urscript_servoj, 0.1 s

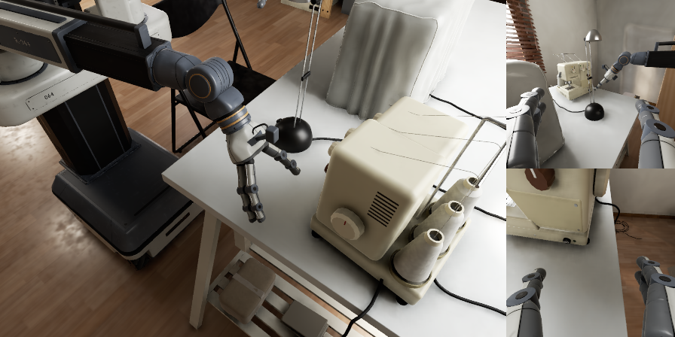R joints -11 91 180 -11 -53 100, 796 -59 78, 64 -3 -76, 6 -99 9, 126, tips 0 -75 146, 12 74 147, -12 74 147. L joints 50 91 76 86 -99 -6, 532 364 238, 65 -76 -7, -76 -64 -10, 126, tips 0 75 145, 12 -74 147, -12 -74 147. Torso joints 498. Camera 1006 -401 605, -40 52 -76, 79 61 0
servoj([-0.1979, 1.5955, 0.180, -0.1972, -0.9179, 1.7444]) # right
rq_move(0) # right
set_thumb([0.000, -0.075, 0.146]) # right
set_index([0.012, 0.074, 0.147]) # right
set_middle([-0.012, 0.074, 0.147]) # right
servoj([0.8642, 1.5806, 0.076, 1.5014, -1.7244, -0.1054]) # left
rq_move(0) # left
set_thumb([0.000, 0.075, 0.145]) # left
set_index([0.012, -0.074, 0.147]) # left
set_middle([-0.012, -0.074, 0.147]) # left
set_torso([0.498])

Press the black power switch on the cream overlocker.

servoj([-0.1965, 1.5965, 0.180, -0.1959, -0.9188, 1.7427]) # right
